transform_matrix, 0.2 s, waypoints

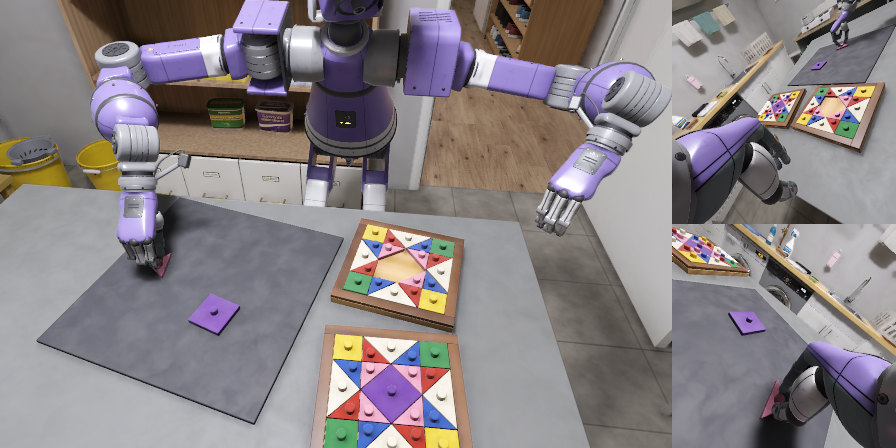R 521 -323 35, 0 0 -100, 99 14 0, 7, tips 15 31 124, 16 61 125, 6 44 74, -10 40 66. L 446 404 150, 0 0 -100, -76 65 0, 25, tips 15 -27 124, 21 -67 125, 4 -67 125, -12 -67 122. Base. Camera 1040 86 638, -74 -8 -67, -11 99 1
right matrix: -0.141 0.990 0.001 0.521 0.990 0.141 -0.002 -0.323 -0.002 0.001 -1.000 0.035; gripper: 0.007; thumb: 0.015 0.031 0.124; index: 0.016 0.061 0.125; middle: 0.006 0.044 0.074; ring: -0.010 0.040 0.066
left matrix: -0.651 -0.759 0.004 0.446 -0.759 0.651 -0.001 0.404 -0.002 -0.004 -1.000 0.150; gripper: 0.025; thumb: 0.015 -0.027 0.124; index: 0.021 -0.067 0.125; middle: 0.004 -0.067 0.125; ring: -0.012 -0.067 0.122
base: 0.000 0.000 0.000

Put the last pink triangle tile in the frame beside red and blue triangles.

right matrix: -0.141 0.990 0.002 0.522 0.990 0.141 -0.001 -0.322 -0.002 0.002 -1.000 0.032; gripper: 0.003; thumb: 0.015 0.034 0.124; index: 0.016 0.059 0.125; ring: -0.010 0.040 0.065
left matrix: -0.651 -0.759 0.004 0.446 -0.759 0.651 -0.001 0.404 -0.002 -0.004 -1.000 0.151; middle: 0.004 -0.066 0.125
